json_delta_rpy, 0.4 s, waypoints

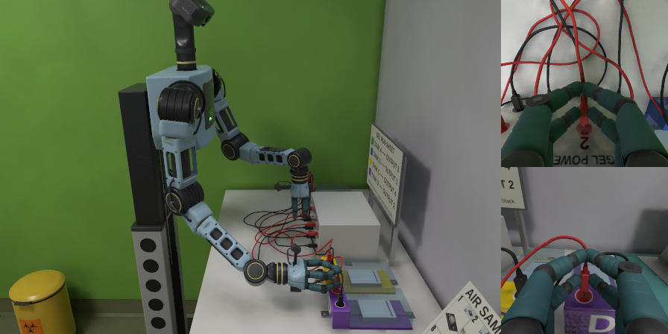R 493 -338 110, 100 1 -3, 1 -100 7, 0, tips 18 -2 130, 19 7 131, -19 11 130, -19 -11 130. L 421 53 98, 2 1 -100, 0 100 1, 0, tips 18 3 130, 19 -8 131, -19 -11 130, -19 11 130. Base. Camera 323 -1250 763, -6 94 -34, 100 5 -2

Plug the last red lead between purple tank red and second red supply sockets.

{"right": {"position": {"x": -2.6, "y": -0.2, "z": -18.3}, "rotation": {"roll": 0.0, "pitch": 0.4, "yaw": -0.1}, "thumb": {"thumb_x": 0.1, "thumb_y": 31.5, "thumb_z": -25.4}, "index": {"index_x": 0.0, "index_y": -43.9, "index_z": -40.9}, "middle": {"middle_x": 0.0, "middle_y": -43.9, "middle_z": -36.9}, "ring": {"ring_x": 0.0, "ring_y": 42.4, "ring_z": -36.7}}, "left": {"position": {"x": 19.2, "y": 0.6, "z": 1.1}, "rotation": {"roll": -0.2, "pitch": -0.5, "yaw": 0.6}, "thumb": {"thumb_x": 0.0, "thumb_y": -31.5, "thumb_z": -25.2}, "index": {"index_x": 0.0, "index_y": 44.4, "index_z": -40.4}, "middle": {"middle_x": 0.0, "middle_y": 42.6, "middle_z": -36.5}, "ring": {"ring_x": 0.0, "ring_y": -42.6, "ring_z": -36.5}}, "base": {"forward": -0.2, "left": 0.0, "turn_left": 0.0}}
